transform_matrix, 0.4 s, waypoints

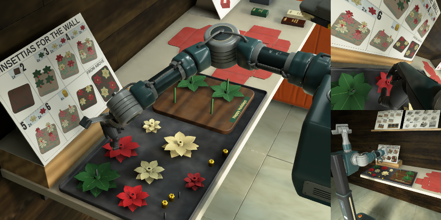R 645 9 97, 0 -1 -100, 81 -58 0, 14, tips 18 26 106, 17 68 108, 6 43 74, -10 40 66, -22 39 60. Base. Camera 32 806 955, 38 -71 -60, -88 -47 -1
matrix: 0.580 0.814 -0.002 0.645 0.814 -0.580 -0.007 0.009 -0.007 0.003 -1.000 0.097; gripper: 0.014; thumb: 0.018 0.026 0.106; index: 0.017 0.068 0.108; middle: 0.006 0.043 0.074; ring: -0.010 0.040 0.066; little: -0.022 0.039 0.060
base: 0.000 0.000 0.000

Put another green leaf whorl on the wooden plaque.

matrix: 0.509 0.860 -0.001 0.650 0.860 -0.509 -0.007 0.083 -0.006 0.003 -1.000 0.056; little: -0.021 0.039 0.059
